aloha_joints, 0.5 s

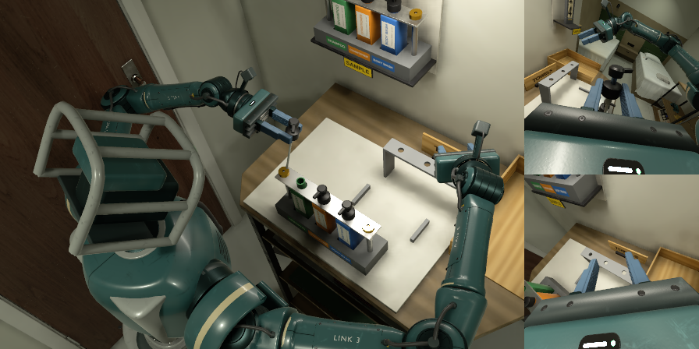R joints 108 60 -106 87 -57 38 -29, 617 -254 289, 59 57 -57, 69 -72 0, 48. L joints 69 56 -62 122 -63 30 -22, 418 26 338, 19 -96 -19, -96 -22 17, 31. Torso joints 407. Base. Camera -3 -583 1203, 28 53 -80, 71 -67 -20
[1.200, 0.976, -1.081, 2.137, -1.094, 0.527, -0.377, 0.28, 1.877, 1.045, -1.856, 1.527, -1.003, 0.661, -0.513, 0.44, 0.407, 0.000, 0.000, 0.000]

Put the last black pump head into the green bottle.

[0.868, 0.868, -0.849, 2.089, -0.847, 0.606, -0.948, 0.19, 1.877, 1.045, -1.857, 1.527, -1.003, 0.660, -0.512, 0.44, 0.407, 0.000, 0.000, 0.000]
